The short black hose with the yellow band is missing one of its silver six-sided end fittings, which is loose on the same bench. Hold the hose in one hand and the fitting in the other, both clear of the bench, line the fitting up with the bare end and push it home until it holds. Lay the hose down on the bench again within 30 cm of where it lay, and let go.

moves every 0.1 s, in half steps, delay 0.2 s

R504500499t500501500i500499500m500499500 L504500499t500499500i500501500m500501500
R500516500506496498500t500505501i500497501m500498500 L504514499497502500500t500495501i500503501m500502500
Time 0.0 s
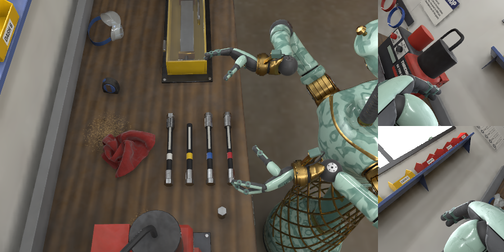C557 R510705433414500450450502586081t513490603i518589604m503590605e565723485 L525713358417495556555472579081t513510603i518411604m503411605e614718316

R493538503515490496500t500519504i500488503m500493501 L503536497492502496500t500481504i500512503m500507501
R487560506521484494500t500504501i500496501m500495500 L503558497489504493500t500496501i500504501m500505500
R483574508525480493500t500506501i500496501m500499500 L503572497485506491500t500491501i500506501m500502500
R483580508528480493500t500512500i500493501m500497500 L502578496482506491500t500485500i500509501m500503500
R483582508528480490500t500499500i500499500m500499500 L502580496482506491500t500501500i499500500m500501500
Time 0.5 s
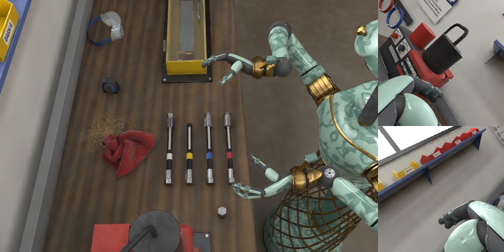C557 R508715433418509443442494581070t513500606i518581606m503584606e566728489 L525723357419501558556475579070t513500606i518419606m503416606e614721315

R484582505528480490500t500507501i500495501m500495500 L503580497484506490500t500492500i500506500m500506500
R484580505529478492500t500494498i500503498 L505580496484506490500t500507498i500496498m500503499
R484580505529478492500t500499498i500496498m500496499 L503580495482504491500t500505498i500498499m500504500
R482580507528480490500t500495498i500496498m500495500 L503580495482504491500t500505498i500499499m500505500
R481580505528480490500t500500499i500498499m500495500 L502580496484506490500t500500499i500503499
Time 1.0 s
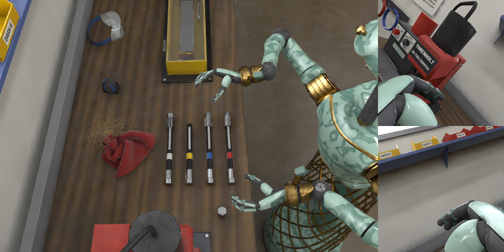C557 R502739435433532433426479564062t513504606i518578606m503580606e570744497 L525745357423518561559483579059t513494606i518423606m504421605e612727311

R481580505528480490500t500503500i500497500m500495500 L502580496484506490500
R484580505528480490500t500505500m500495500 L502580496482506491500t500493500i500503500m500502500
R484578505529480492500t500505500i500496500m500499500 L505580496482506491500t500499500i500501500m500501500e479534499
R483578504529480492500t501515500i500489500m500495500 L505580496484506490500t500501500e479536499
R483580504528480490500t500501500i500499500m500499500 L502580496484506490500
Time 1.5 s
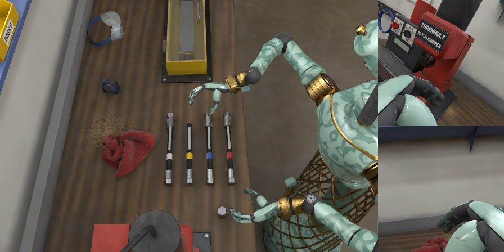C557 R496764437451557434413470539054t513506605i518572605m504573605e574752499 L525770356429536561562491578055t513493604i517426605m504425605e606737310

R483580504528480490500i500502500m500499500 L502580496482506491500
R483580504528480493500 L503580497482506491500
R483578504528480493500 L503578497484504490500
R484578503528480490500t500499500 L503572497484504490500
R486568501524482491500 L503560497487504493500
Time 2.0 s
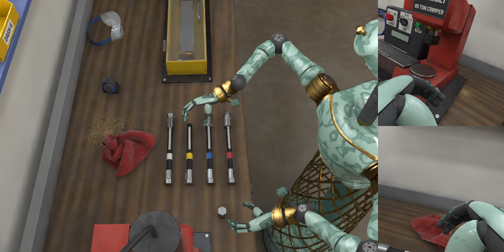C557 R492785438467575443406470516051t513508605i518571605m504572605e569750497 L525791355436550558566497575058t513496604i517426605m504425605e601744311

R490550500519486495500 L503548495491504495500
R497530500513492497500 L505528496495502497500
R503510500 L504510499
hold
hold
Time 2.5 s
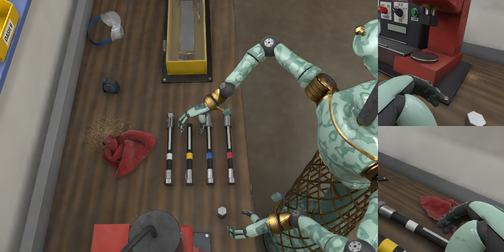C557 R488800439478586453403474498052t513507605i518571605m504572605e561747491 L525804355440559555568500574058t513496604i517426605m504425605e597749313

hold
hold
L503500497
R503498497
R506496498 L506500498
hold
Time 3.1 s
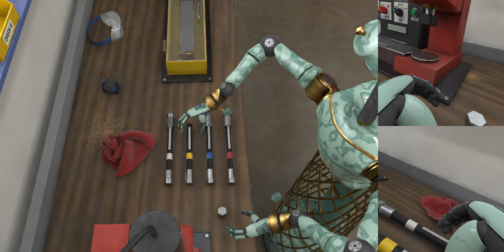C557 R488800439478586453403474499052t513507605i518571605m504572605e561746491 L525804355440559555568500574058t513496604i517426605m504425605e596749313

R504498499
hold
R502504499t500504500i500495500m500495500 L498504501t500494500i500506500m500505500
R497520497 L488516510499500498500
R493538495500502500500t500504500i500495500m500495500 L476530522m500505500
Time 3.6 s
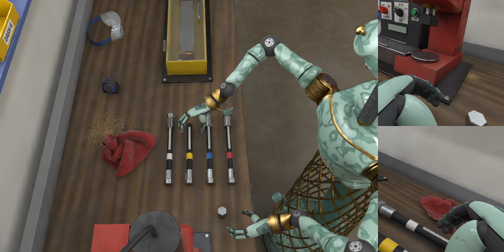C557 R489800439478586453403474499052t513507605i518571605m504572605e561746491 L525804354440559555568500574058t513496604i517426605m504426605e597749313

R492550493t500504500i500495500m500495500 L469538528t500497500m500501500
R493552495498504501500t500504500 L467538529t500492500i500505500m500503500
R497542497t500504500 L475530526t500497500i500502500m500501500
R502532499i500498500 L484520521t500501500i500499500
R506522498500500500500t500507499i500495499m500497499 L489514514t500503500i500498500
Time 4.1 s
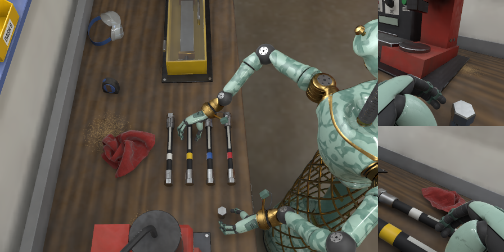C557 R486811438477585453403474501038t513513605i518564605m504564605e558754488 L517813361441560554568500574042t513487604i517434605m504431605e588755320

R506514498t500503500i500498500m500499500 L493510508
R504508499t499500500i500501500 L498504504
Rt500498500
Rt500497500m500501500
Rt499503500i500496500m500495500 Lt500495500i500505500m500505500
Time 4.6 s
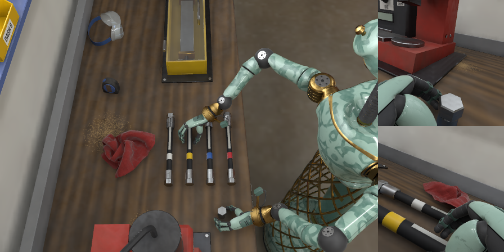C557 R486816438476585453403474501031t513518604i518562605m504563605e557758487 L514816364441559555568500574045t513489604i517432605m504432605e585758324

hold
Lt500495500i500505500m500505500
Rt499503500i500496500m500495500 Lt500496500i500505500m500505500
Rt499503500i500496500m500495500 Lt500496500i500505500m500505500
Rt499503500i500496500m500495500 Lt500496500i500505500m500505500
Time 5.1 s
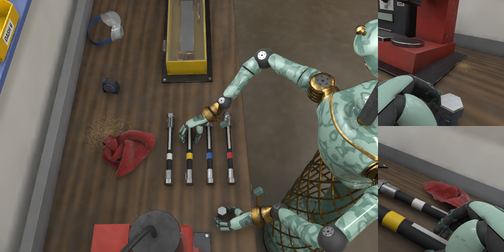C557 R486816438477585453403474501025t513521604i518558605m504558605e557758487 L514816364441560554568500574035t513485604i517437605m504437605e585758325

Rt499503500i500496500m500495500 Lt500496500i500505500m500505500
Rt500499500i500496500m500499500 Lt500496500i500505500m500505500
Ri500498500 Lt500501500i500505500m500505500
Rt500505499i500498499m500498499 Lt500497499i500501499m500501499
Rt500511497i500496498m500496498 Lt500491498i500503499m500501499
Rt501515496i500493498m500495498 Lt501485496i500506498m500502498
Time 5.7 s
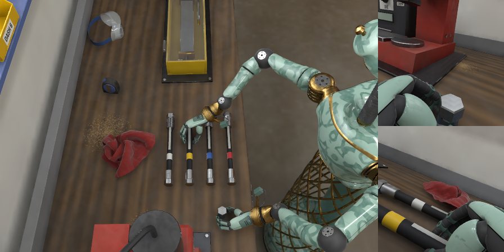C557 R486816438477585453403474501019t513522604i518553605m504554606e557758487 L514816364441560554568500574025t513482605i517444606m504444606e585758325

Rm500495498 Lt501485497i500508498m500504499
Rt500510497i499494498 Li500509498m500505498
Rt500508498i499495498m500496498
hold
Ri500495499m500496499
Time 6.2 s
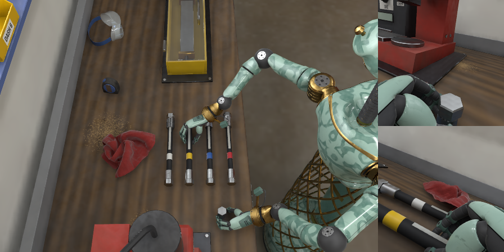C557 R486816438477585453403474501017t513524604i518553605m503553605e557758487 L514816364441560554568500574023t513479604i518444605m504443605e585758324

hold
hold
hold
hold
hold
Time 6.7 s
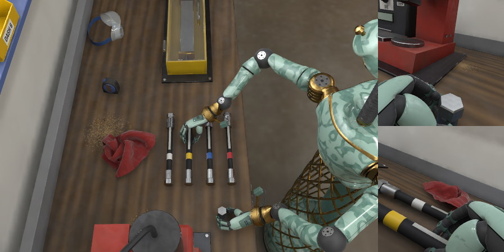C557 R486816438477585453403474501017t513524604i518553605m503553605e557758487 L514816364441560554568500574023t513479604i518444605m504444605e585758324

L504498499
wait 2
R497486497508496504500 L504480499
R491472495518492509500 L504458499500502500500
R487458490523488512500 L504442502
R486450486528486516500 L504430505498504501500
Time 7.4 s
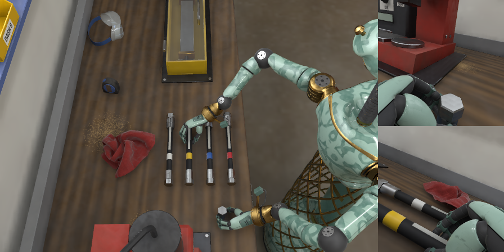C557 R485815438476586455404473499017t513524604i518553605m503553606e557757487 L514814364441560554568500574023t513479604i518444605m504444605e585757324

R486448483529484517500t501510497i500494498 L502426509497508500500e506448498
R488450482529484517500t501511497m500495498e484468477 L501426514497510500500e505446503
R490450478529484517500t501513497i500493498 L501426517497512500500e506446508
R491452474529484517500 L501428520496514498500
R495452471529484517500i499492498 L500428523496514498500
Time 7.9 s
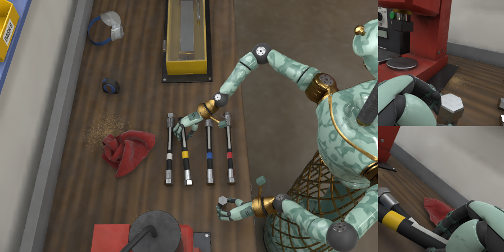C557 R480802434467591476411462476016t513524604i518553605m503552605e553745482 L514794367445561557572501569023t513479604i518444605m504444605e588739323

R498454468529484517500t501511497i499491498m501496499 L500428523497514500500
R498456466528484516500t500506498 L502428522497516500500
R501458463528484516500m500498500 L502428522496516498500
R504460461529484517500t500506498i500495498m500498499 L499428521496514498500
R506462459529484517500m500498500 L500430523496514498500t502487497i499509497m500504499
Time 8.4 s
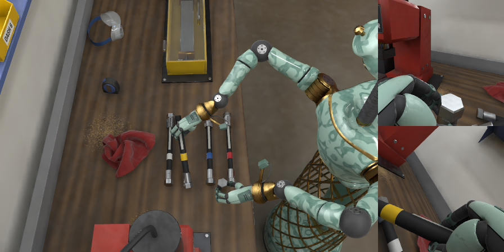C557 R477791427456590493422458454002t513533602i517547604m504547604e551736476 L514776373453564561581502559023t513479604i518444605m504444605e591726327

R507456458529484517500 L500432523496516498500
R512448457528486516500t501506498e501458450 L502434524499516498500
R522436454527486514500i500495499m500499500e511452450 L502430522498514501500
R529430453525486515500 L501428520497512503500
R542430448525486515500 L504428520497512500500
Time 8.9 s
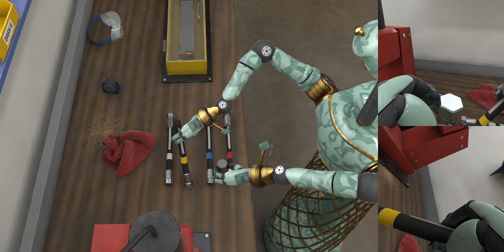C557 R478779417442581510436463432000t513534602i517547604m504545604e551725465 L513758379465567565588502547023t513479604i517444605m503444605e598707344

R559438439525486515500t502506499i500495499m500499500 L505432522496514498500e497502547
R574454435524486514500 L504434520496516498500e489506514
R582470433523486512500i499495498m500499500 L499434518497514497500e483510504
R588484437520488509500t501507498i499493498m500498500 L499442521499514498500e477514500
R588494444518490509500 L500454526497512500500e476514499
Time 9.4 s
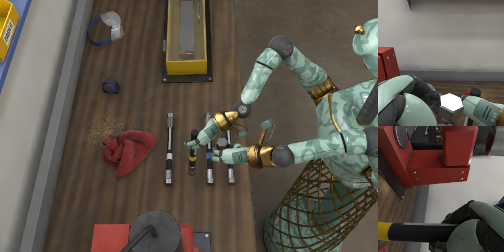C557 R490762403429568520451473417000t513535602i518546604m504544604e561709451 L513738386473570566594503535023t513479604i517444605m503444605e602702366

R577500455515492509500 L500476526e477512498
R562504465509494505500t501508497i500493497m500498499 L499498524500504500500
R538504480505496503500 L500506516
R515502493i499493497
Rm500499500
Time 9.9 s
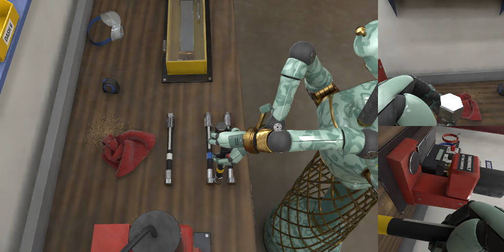C557 R511760389422558523460483410000t513535603i518545605m504542604e572702438 L512729392480572566596502526023t513479604i517444605m503444605e599704367

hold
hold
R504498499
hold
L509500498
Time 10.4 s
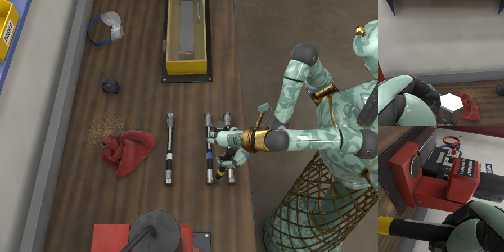C557 R512760388421557523461484409000t513535603i517545604m504541604e573702437 L511729393480572567597502526023t513479604i517444605m503444605e598705367

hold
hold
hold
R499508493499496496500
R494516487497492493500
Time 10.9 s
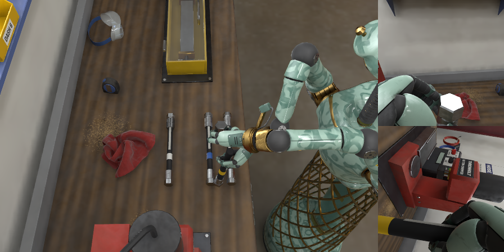C557 R512760388421557523461484409000t513535603i517545604m504541604e573702437 L512729393480572567596502526023t513479604i517444605m503444605e599704367

R491522482495488491500
R488526479495484491500
R489530480494484492500
R492532483495488494500
R496530488496492495500t500507497
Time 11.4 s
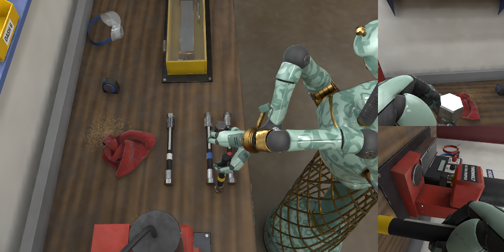C557 R510765384424563515468483407000t513535603i517545604m504541604e567705438 L512729393480572567596502526023t513479604i517444605m503444605e599704367

R501524494
R504518499
R506512498
R504506499
hold
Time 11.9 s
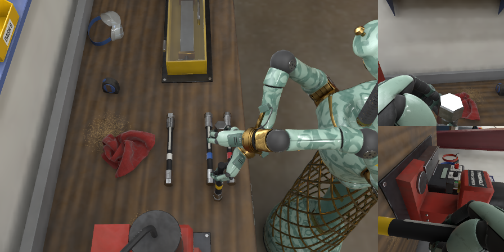C557 R508773381425566508474482405000t513535602i517545604m504541604e560711439 L511729393480572567597502526023t513479604i517444605m503444605e599704367

hold
hold
R498500501500500497500
R495500504498500494500
R494500505498500494500
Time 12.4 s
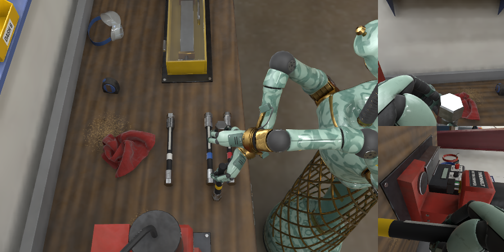C557 R508774381425566508474482405000t512535602i517545604m504541604e559711439 L512729393480572567597502526023t513479604i517444605m503444605e599704367

R495500504496500495500t501505499i500494498
R498500501t500502500i500498500
Rt500499500i500501500m500501500
Rt500498500i500502500m500503500
Rt500497499i500503499m500504500 Lt500487496
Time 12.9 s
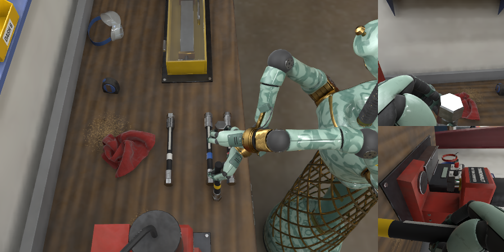C557 R506774382428569506473480406000t512534603i517546605m504541604e558712441 L511729393480572567597502526023t513479604i517444605m503444605e599704367

Rt500496500i500504500m500505500
Rt500492501i500506500m500510501
Rt501492502i500506501m500509502
Rm500508502
Ri501503501m500504501
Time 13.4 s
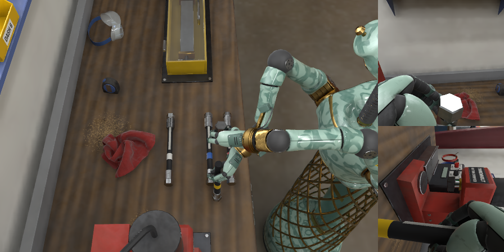C557 R506774382428569506473481406006t512530603i517550604m504547604e558712441 L511729393480572567597502526023t512479604i517444605m503444605e599704367

hold
hold
R506500498509496511500t500492500i500508500m500508500
R507500497516492523500t500491500i500509500m500509500
R512500496520490528500
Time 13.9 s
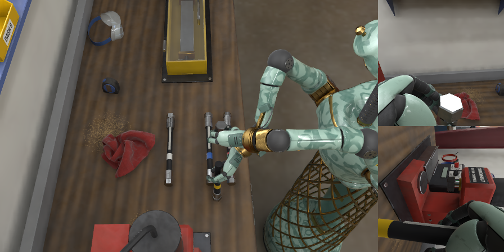C557 R506774382426567507475482405021t513523604i518556606m504556605e558712440 L511729393480572567597502526023t512479604i517444605m503444605e599704367

R516502495521490529500e498506476 Lt502487497
R519506495520490530500
R520510496518490529500
R519512498517492525500
R517510499514494520500
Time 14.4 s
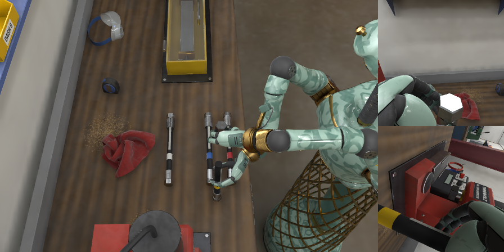C557 R509774381411545509486493401036t513515604i518564605m504564605e559712435 L512729393480572567597502526023t512480604i517444605m503444605e599704367

R512506498509496511500
R507502499504498505500
hold
Rt500504500i500495500m500495500
Rt500505500
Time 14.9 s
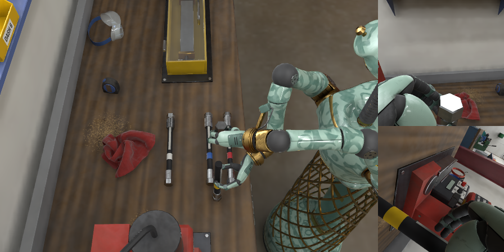C557 R511776381406532509491500400036t513515604i518564605m504564605e560713429 L512729393480572567597502526023t512480604i517444605m503444605e599704367

Ri500494500m500495500
Rt500504500i500494500m500494500
Rt500504500i500494500m500495500
Ri500494500m500494500
Rt500504500i500494500m500494500
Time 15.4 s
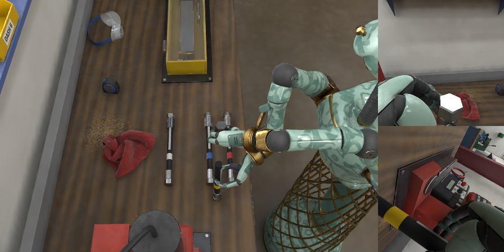C557 R511776381406533509491500400022t513521604i518555606m504556606e560713429 L512729393480572567597502526023t512480604i517444605m503444605e599704367

Rt500499500i500499500m500494500
Rm500496500
Rt500506499i500495499m500499499
Rt501513497i499491497m500499498
Rt501517496i499490497m500497498
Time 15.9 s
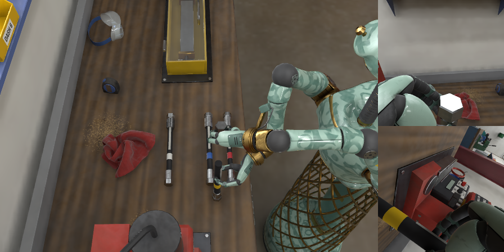C557 R511776381406533509491500400020t513520605i518553606m504551606e560713429 L512729393480572567597502526023t512480604i517444605m503444605e599704367

Rt501515496m500496498
Ri500490496m500495498
hold
hold
hold
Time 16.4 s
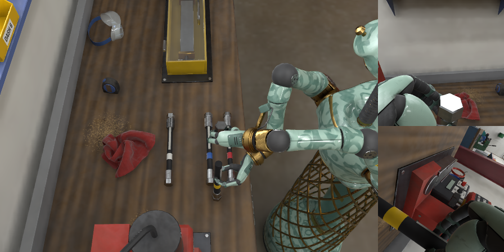C557 R511776381406533509491500400016t513523604i518551605m504551605e560713429 L512729393480572567597502526023t512480604i517444605m503444605e599704367

hold
R503500500
hold
Lt503487497
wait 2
R512472496500498497500 L513498469507508497500
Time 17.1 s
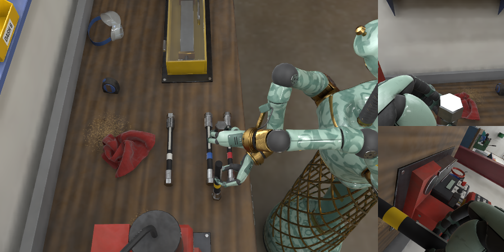C557 R511776381406533509491500400016t513522604i519551605m503551605e560713429 L512729393480572567597502526023t513480604i517444605m503444605e599704367

R524444491501496494500 L523498440515516490500
R545440479501490489500 L531500424518518488500
R561450471503486485500 L531504421518518488500
R555464473503486485500 L526508437515516490500
R539478484502490490500 L517510461509512492500
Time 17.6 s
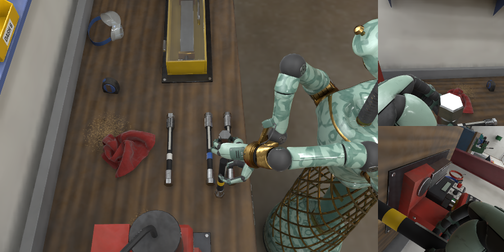C557 R517766378408539504496501400016t513522604i519551605m503551605e570704434 L516729381493565576599493515023t514480604i517444605m503444605e598705351

R519490495501496494500 L509506485505506496500
L503504500
Lt500487497
hold
hold
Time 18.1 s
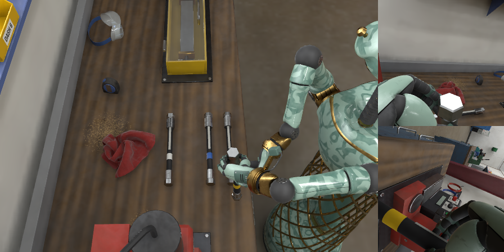C557 R524762374411545500502503400016t513522604i519551605m503551605e575701435 L519730373502559580599488507023t514480604i517444605m503444605e597707346

hold
L505500503
hold
hold
L503500503
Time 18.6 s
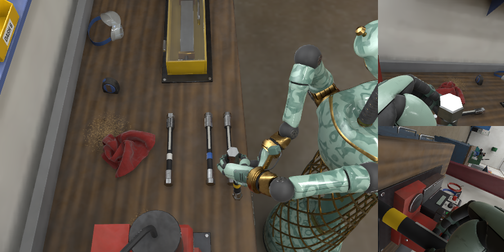C557 R524762374411545500502503400016t513522604i519551605m503551605e575701435 L519730373502560580599488507023t513480604i517445605m503444605e597707346

hold
hold
L511506501499500506500
L520512502499500508500
L518518503499500506500
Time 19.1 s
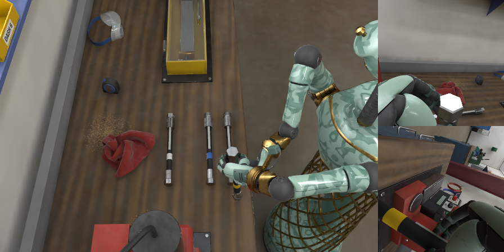C557 R524762374411545500502503400016t513522604i519551605m503551605e574701435 L519730373502560580599488507023t513480604i517445605m503444605e597707346

L510520502
R501498502 L504522502
L503522503
L503520503
L505516503
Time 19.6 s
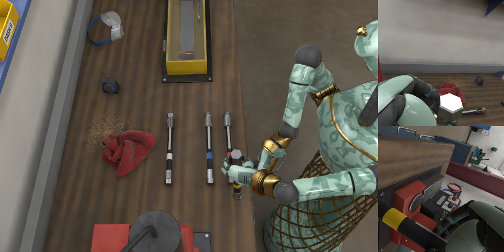C557 R524762374411545500502503400016t513522604i519551605m503551605e574701435 L521735373499560580599492507023t513480604i517445605m503444605e600705344

hold
hold
hold
hold
Rt500519494i498487496 L504506502t501483496i500511497m500505499
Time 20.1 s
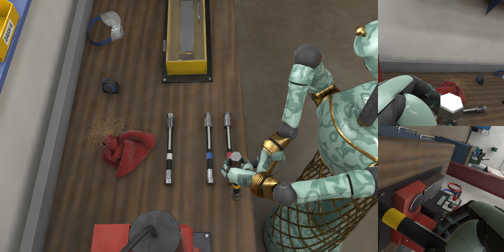C557 R524763374411545500502503400016t514522604i519551605m504551605e574701435 L521738373499560580599492507023t513480604i517445605m504444605e600706343

Rt502530487i498479491m500491496 L504510502498500501500t503471489i499519493m500509497
Rt504538479i498473486m501487494 L504512502498500504500t504462482i499525489m501513495
L505514503i499526488
Rt503537480i500472486 L505516503500500503500t503462482i500527488m500513495
Ri499471485 L505518503498500504500
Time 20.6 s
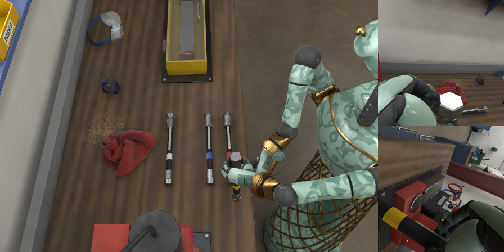C557 R524763374411545500502503400015t514524604i516552606m504551605e574701435 L521739373498560580600494507021t514478604i517445605m504444605e601706342

R504494502498500501500m499486493 L505520503498500504500t502463481
L507520505
L507518505498500501500
Lt501463481i501527488m501513494
hold
